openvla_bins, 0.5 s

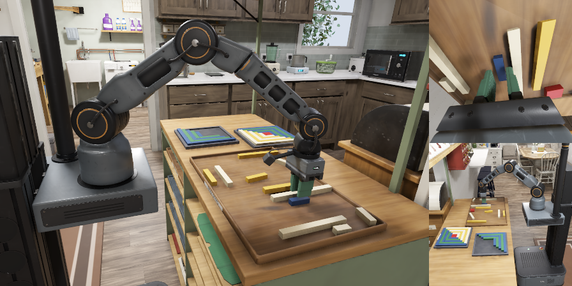R 237 127 764, -2 94 34, -30 -33 89, 23. Base. Camera 435, 2 -94 -35

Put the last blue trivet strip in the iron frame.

127 142 134 128 128 128 63 128 128 128
